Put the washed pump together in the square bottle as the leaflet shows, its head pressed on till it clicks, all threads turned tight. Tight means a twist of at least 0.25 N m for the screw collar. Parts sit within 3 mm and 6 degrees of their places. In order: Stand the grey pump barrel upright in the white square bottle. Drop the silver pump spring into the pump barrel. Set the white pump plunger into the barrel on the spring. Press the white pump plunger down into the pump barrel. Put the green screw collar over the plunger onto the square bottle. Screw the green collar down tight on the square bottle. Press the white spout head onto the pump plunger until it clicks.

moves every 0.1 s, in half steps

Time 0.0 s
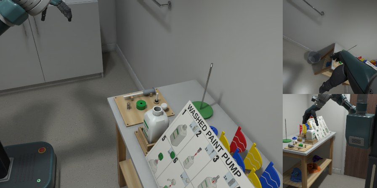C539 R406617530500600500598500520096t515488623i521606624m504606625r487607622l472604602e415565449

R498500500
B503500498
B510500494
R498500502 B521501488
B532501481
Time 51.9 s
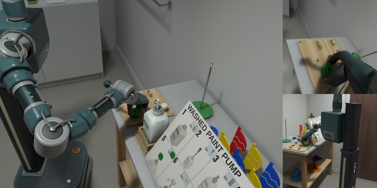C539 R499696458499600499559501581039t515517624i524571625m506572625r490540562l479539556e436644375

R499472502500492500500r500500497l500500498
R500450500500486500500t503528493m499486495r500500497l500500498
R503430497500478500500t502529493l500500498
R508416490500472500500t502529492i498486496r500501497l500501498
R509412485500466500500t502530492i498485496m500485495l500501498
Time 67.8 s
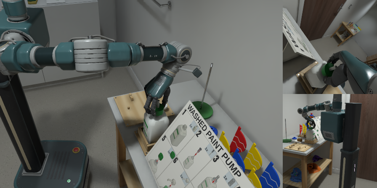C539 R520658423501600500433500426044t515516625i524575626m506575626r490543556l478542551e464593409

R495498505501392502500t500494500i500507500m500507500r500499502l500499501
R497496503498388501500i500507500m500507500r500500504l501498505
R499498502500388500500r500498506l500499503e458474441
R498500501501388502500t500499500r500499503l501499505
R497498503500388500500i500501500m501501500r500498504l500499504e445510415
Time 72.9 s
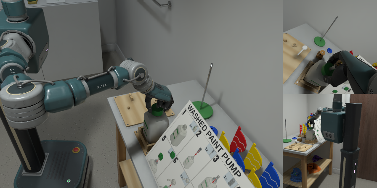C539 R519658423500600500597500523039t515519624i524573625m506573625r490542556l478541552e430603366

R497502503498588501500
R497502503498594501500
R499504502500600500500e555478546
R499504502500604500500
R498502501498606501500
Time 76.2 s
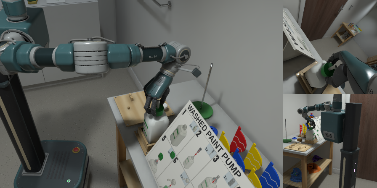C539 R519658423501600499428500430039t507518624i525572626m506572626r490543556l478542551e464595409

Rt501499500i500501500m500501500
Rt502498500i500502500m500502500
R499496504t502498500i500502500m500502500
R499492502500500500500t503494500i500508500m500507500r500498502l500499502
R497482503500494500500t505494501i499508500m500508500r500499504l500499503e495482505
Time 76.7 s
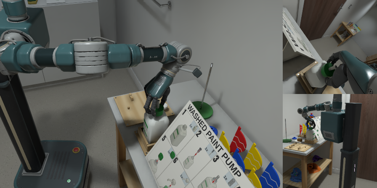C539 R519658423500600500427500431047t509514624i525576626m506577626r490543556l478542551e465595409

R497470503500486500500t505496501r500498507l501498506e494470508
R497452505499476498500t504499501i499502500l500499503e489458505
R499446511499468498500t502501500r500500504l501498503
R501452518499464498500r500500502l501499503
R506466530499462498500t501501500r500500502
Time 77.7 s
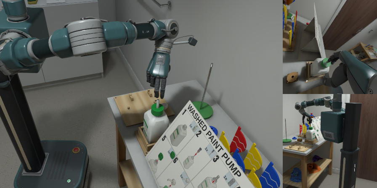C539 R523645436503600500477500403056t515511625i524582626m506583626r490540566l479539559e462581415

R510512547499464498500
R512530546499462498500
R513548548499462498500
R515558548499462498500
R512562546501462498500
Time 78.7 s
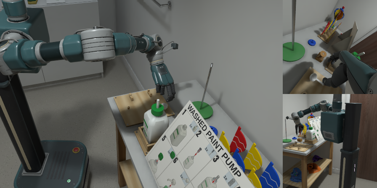C539 R532671460505600501545499411056t515511625i524582626m506583626r490540566l479539559e468593423

R509566535499468498500
R507552525502478499500e509540502
R502532516501486498500e507538494
R500514506e504530491
Re503520495
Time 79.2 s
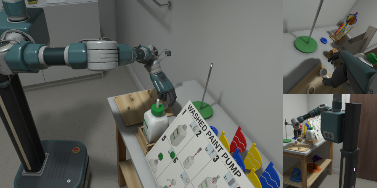C539 R533683466506600502561498421056t515511625i524582626m506583626r490540566l479539559e470602423

hold
hold
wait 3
R497510503t500504500i499496500m500496500
R495524505t501506500i499497500m500496499
R494534508t500501500i500498500m500498500
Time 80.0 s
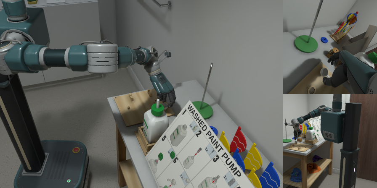C539 R533686466507600502560498420050t515514625i523580626m506580625r490540566l479539559e470605423

R496534507t500505499i500497499m500496499
R497526505t500500499i500499500m500499500
R499518502t500499500
Rt500498500e502518501
hold
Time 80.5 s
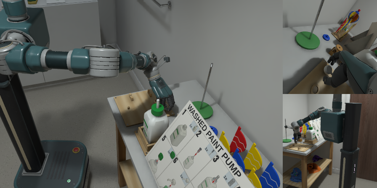C539 R533692467507600502560498420048t515515624i524579626m506578625r490540566l479539559e471609424

hold
hold
R498500501501500502500t500503500i500497500m500497500
Rt500505500i500495500m500495500
Ri500495500
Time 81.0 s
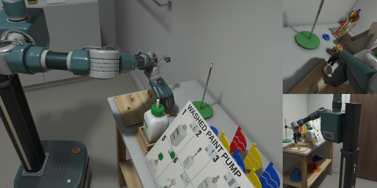C539 R533692467506600503560499420041t515519624i524575626m506574625r490540566l479539559e471610424

Rt500504500i500494500m500495500
Rt500503500i500494500m500495500
Rt500503500i500494500m500495500
Rt500503500i500494500m500495500
Rt500503500i500494500m500495500
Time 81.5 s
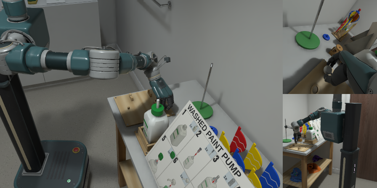C539 R533692467506600503560499420029t515523624i524567626m506568625r490540566l479539559e471610424

Rt500504500i500499499m500501500
Ri500500499
Rt500506499i499494499m500495499
Rt501519495i498486497m500488496r500501498l500501498
Rt503531489i497479494m500482493r500500497l501500497
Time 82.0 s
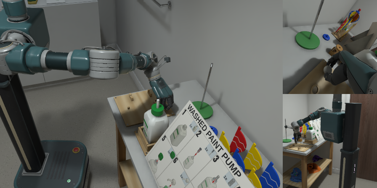C539 R533692467506600503560499420024t515526624i524565626m506566625r490540565l479539558e471610424

Rt504534486i497479492m499483492r500500497l501500497
R497496503t504535486i497479492m499482492r500500497l501500498
R497488503t504534486r500500497l500500498
R494472502r500500497l500500498
R493444496r500500497l500500498
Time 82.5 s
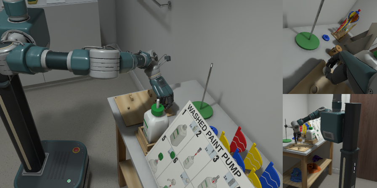C539 R533689467506600503560499420000t517543619i523555623m506558623r490540560l479539554e471609423

R491420488t503528488i497482493m500481492l500501498
R492410475498502501500t502512495i498488496m500493498r500501498l500501498e487448472
R491404467t502513495i498487496m500494499e481440468
R491418471499502502500t498489506i501503502m500505505r500500508l500499507
R492456486t498491506i500500502m500503505
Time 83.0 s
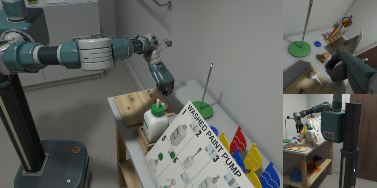C539 R530667460505600502559499420000t516543621i524554624m506553623r491540562l479539556e467595415

Rt499495504i500499501m500501503
Rt500501502i500496501m500497501
Rt500504500i500497500
Rt501506498i499496498m500497498
Rt501509497i498496498m500496498r500500499l500500499
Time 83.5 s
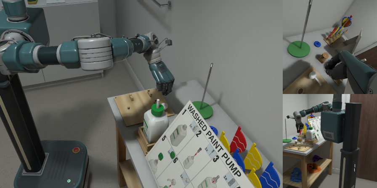C539 R530667460504600502559499419000t515542624i524551625m506551625r490540566l479539560e467595415

R499504504t500497499i501507500m500507500
R500512508t500479501i501522501m501523501
R501522512t500470501i501527501m501529501r500500501l500500501
R503528512t500475501i499523500m500523500
R504534514501498498500
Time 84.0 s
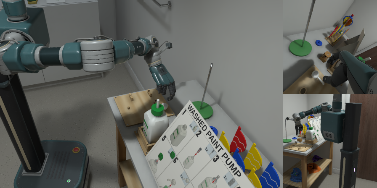C539 R531672462504600502559499420050t515514625i524579626m507580625r490540566l478539560e468598417

R504534515
R504534515
R504534515i500501500
R502532516
R502528514e505512517
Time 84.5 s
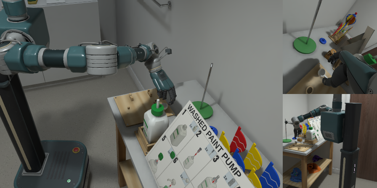C539 R533681466505600502560499420056t515512625i523582626m507582625r490540566l478539560e470604421

R501520510e504510514
R500512506499498498500
R499506504
hold
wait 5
R498512501t500503500i500497500m500496500
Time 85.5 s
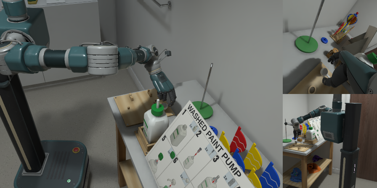C539 R533684467506600502561498421056t515512625i523582626m507582625r490540566l478539560e470605422

R496524501t500505500i500498500m499498500r500500499l501500499
R496534501500498500500t501517498i500492499m499492499r500500497l501500498
R497534503t500502500i500499500m500498500r499500500l501500500
R497528503t499497500i500499500l500500501
R499516502t499493500i500502500r500500501l500500501
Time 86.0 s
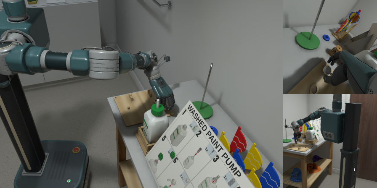C539 R533691467506600503561498421044t515519625i524578625m506577625r490540566l479539559e471610423

R498508501m500501500
hold
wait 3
Rt500503500i500497500m500497500
Rt500505500i500495500m500495500
Rm500495500
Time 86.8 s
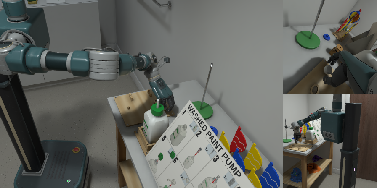C539 R533693467506600503561498421043t515518624i524576625m506576625r490540566l479539560e471611423

Rt500504500i500495500m500495500
Rt500504500i500495500m500495500
Ri500496500m500495500
Rt500504500i500496500m500495500
Rt500504500i500496500m500495500
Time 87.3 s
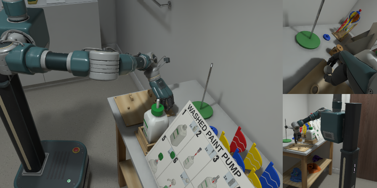C539 R533693466506600503561498421030t515523624i523569625m506568625r490540566l479539560e471611423

Rt500504500i500496500m500498500
Rt500499500i500495500m500501500
Rt500506499i500497500m500496499
Rt502521494i499492497m499489496r500500498l500500498
Rt503527491i498489496m499486495r500500497
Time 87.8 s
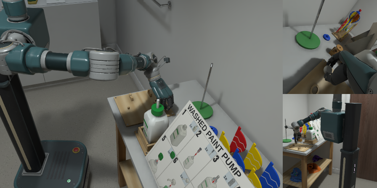C539 R533693466506600503561498421025t515526624i524566626m506566625r490540565l479539559e471611423

Ri498489496r500500497l501500497
Rt502525492i498487496m500487495r500500497
Rr500500497l501501497
Rr500500497
hold
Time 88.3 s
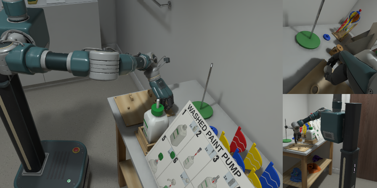C539 R533693467506600503561498421024t515527624i524566625m506566625r490540560l479540555e471611423

Rr500501497l500500498
R499498502
R499490502
R498480501r499501498l500501498
R496464499e496474493
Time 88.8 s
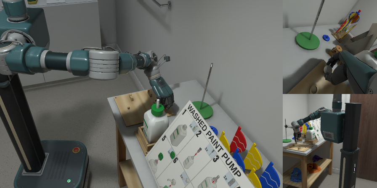C539 R533690466506600503561498421024t515527624i524566625m506566625r490541557l479541552e471610423

R495452495e496468491
R493434487r500502499l500501499e493464481
R491422480499502502500e487458472
R490410471e484450469
R488408468499502504500e479448466
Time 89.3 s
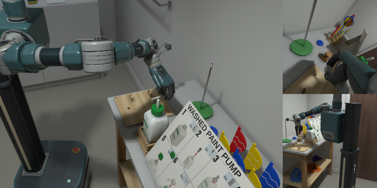C539 R531670461505600502561499420024t515527624i524566625m506566625r490543556l478542551e468598417

R489404466
R488404464499502502500
R488408462499504502500
R485414456499504502500e473460468
R481426445499502502500e469466459
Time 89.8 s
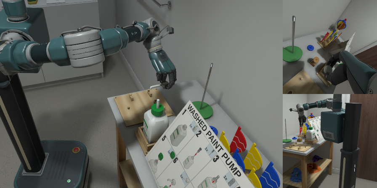C539 R528647450503600502559500419024t515527624i524566625m506566625r490543556l478542551e461586407

R478440431499502502500e464474449
R474454418499502502500e457482439
R471464412497502503500
R470474415
R473484422499502502500
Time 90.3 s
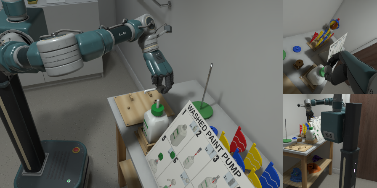C539 R521637428501600500557500418024t515527624i524566625m506566625r490543556l478542551e449582391

R480494439
R486500462
R492502484
hold
hold
R499498502
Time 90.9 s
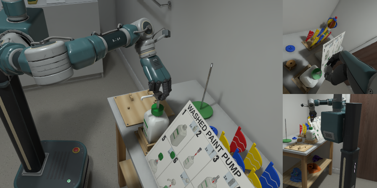C539 R519637420500600500557500418024t515527624i524566625m506566625r490543556l478542551e444583384

hold
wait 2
R498504507
R499508513500502500500
R503516518e512498513
R503520520500502500500
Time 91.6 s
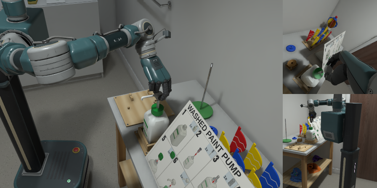C539 R519639422500600500556500417024t515527624i524566625m506566625r490543556l478542551e445583385

R502520514500502500500
R500518508
R499514504
R497510503
Rt503528490i498485495m500485494
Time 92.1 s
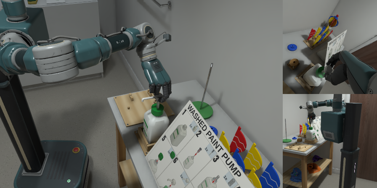C539 R520642424500600500555500417024t515527624i524565625m506566625r490543556l478542551e447584386

R498506501t503531488i498484495m500483493
Rt504535486i497482494m499482492
hold
hold
R496508501
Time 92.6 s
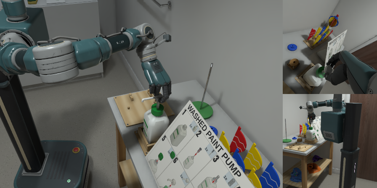C539 R520643424500600500555500417023t515527624i523565625m506565625r490543556l478542551e447584386

R496512501
R496518501
R498522499
R498526499
R496532499
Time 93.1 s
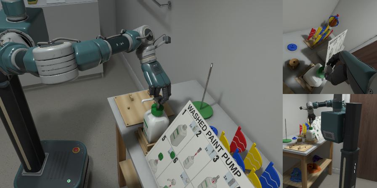C539 R520645424500600500555500417023t515527624i523565625m505565625r490543556l478542551e447586386

R498528499
R496530499
hold
hold
R496522501
R496516501
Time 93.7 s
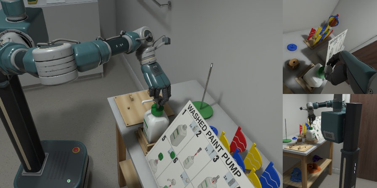C539 R520645423501600500555500417023t515527624i523565625m505565625r490543556l478542551e447586386

R498508501
R497504503
R497502503
hold
hold
hold
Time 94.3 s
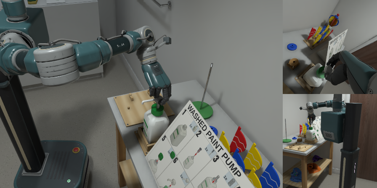C539 R520645423500600500555500417023t515527624i523565625m505565625r490543556l478542551e447586386

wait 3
R496502501t502519495i499491498m500491497
R496500501t500499500i500499500m500499500
Ri500501500m500501500
R497498503t500499500i500502500m500502500
Rt500499500i500502500m500502500
R499496502t500498500i500503500m500502500
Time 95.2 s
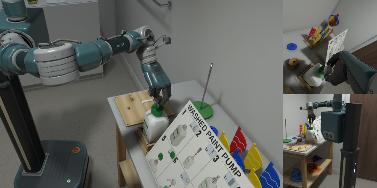C539 R520645423500600500555500417029t515524624i523568625m505568625r490543556l478542551e447586386

R498488501t500492500i500508500m500508500r500498504l500499503
R496478501t500489500i500512500m501512500r500499503
R490462501r500498507l501498506e489482499
R482448501t500496500r500500504l500499503e482476496
R465440499i501501500r500500504l500500503e474476488
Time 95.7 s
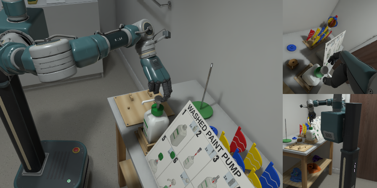C539 R518637423500600500556500417052t515513624i523580625m506580625r490541562l478540556e445582386

R452440498r500500502l500500502
R454452498r500500502
R467470500
R484486502r500499501l501500501
Rr500499501
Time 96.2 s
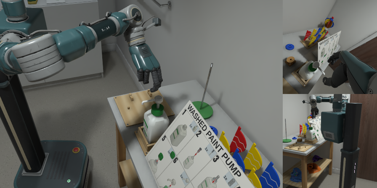C539 R509627422500600500556500417052t515513624i524580625m506580625r490541565l478540558e439579382

R499498502r500499501
Rl500499501
hold
hold
hold
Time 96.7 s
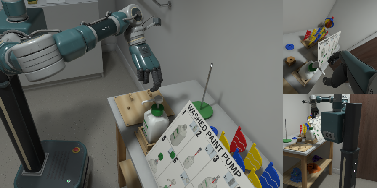C539 R509627422500600500556501417052t515513624i524580625m506580625r490540566l479539560e439579382

hold
hold
hold
hold
hold
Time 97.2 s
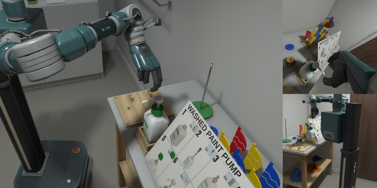C539 R509627422500600500556501417052t515513624i524580625m506580625r490540566l479539560e439579382

done
